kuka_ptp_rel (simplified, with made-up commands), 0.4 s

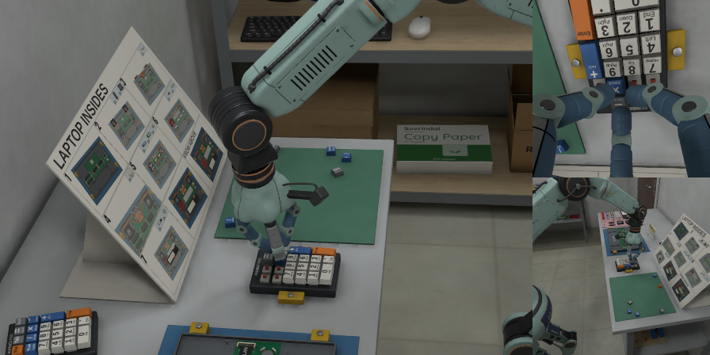R joints -24 46 74 -7 63 -21, 522 219 66, -11 -12 -99, 65 74 -16, 11, tips 0 -15 147, 11 6 146, -11 7 146. Torso joints 290. Base. Camera 338 1250 960, 14 -80 -59, -99 -12 -8

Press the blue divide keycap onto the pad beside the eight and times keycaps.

PTP_REL {A1 10.16, A2 1.35, A3 -3.58, A4 3.64, A5 -4.16, A6 -16.89}
GRIP(26.6)
